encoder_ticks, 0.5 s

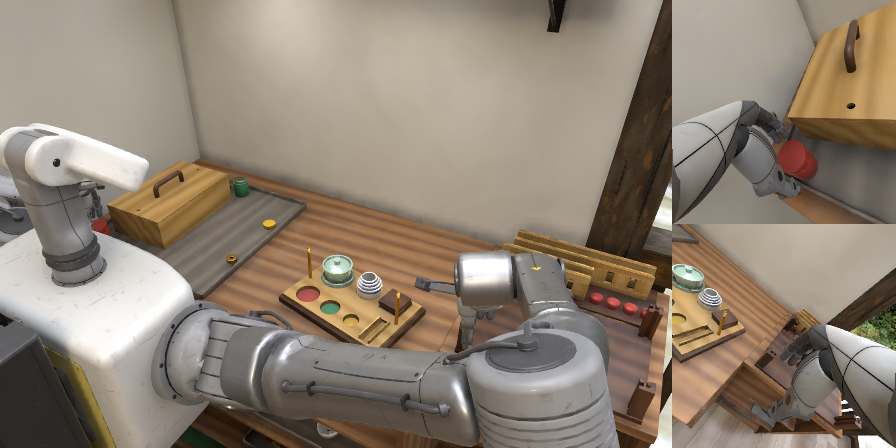R joints 42 121 -56 122 -82 31 -162, 447 -441 176, 0 0 -100, 100 9 0, 70, tips 12 8 134, 25 94 136, 6 94 135, -11 94 131. L joints 82 116 -119 135 32 -55 107, 436 573 86, 2 1 -100, -71 -70 -2, 66, tips 11 -7 134, 26 -89 136, 7 -90 136, -11 -44 66. Torso joints 644. Base. Camera -247 -572 866, 71 41 -57, 49 -87 -2
2523,3428,1410,3437,1113,2406,201,70,12,8,134,25,94,136,6,94,135,-11,94,131,2977,3368,699,3578,2407,1427,3267,66,11,-7,134,26,-89,136,7,-90,136,-11,-44,66,644,0,0,2048

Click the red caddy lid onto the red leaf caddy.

2524,3428,1412,3436,1115,2409,199,70,11,7,134,25,94,136,6,93,135,-11,94,131,2989,3382,653,3637,2351,1394,3312,63,12,-11,134,26,-90,135,7,-91,136,-11,-44,70,642,0,0,2048
